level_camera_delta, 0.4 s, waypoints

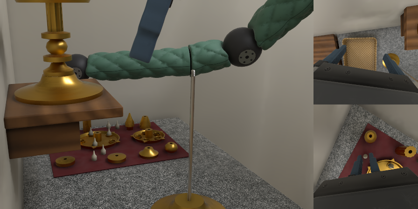R -301 387 1096, -30 94 15, 45 0 89, 21. L -15 51 411, -33 93 -13, -2 13 99, 110. Base. Camera 1205, 0 27 96, 100 0 0

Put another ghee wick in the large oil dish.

R495500497500500500500 L501499500 B500501501
